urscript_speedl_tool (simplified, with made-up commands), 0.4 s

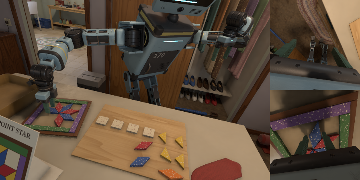R -389 549 627, -1 100 0, 1 0 100, 43. L 526 250 848, 0 100 0, -85 0 -52, 110. Base. Camera 1362, 6 53 85, 99 -11 0

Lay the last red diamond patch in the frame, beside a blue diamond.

right: speedl(in_tool([-0.114, -0.042, -0.056, 0.00, 0.00, -0.21]), a=5)
right: rq_move(138)
left: speedl(in_tool([0.000, 0.000, 0.000, 0.00, 0.00, 0.00]), a=5)
left: rq_move(0)
set_base([0.000, 0.000, 0.000])
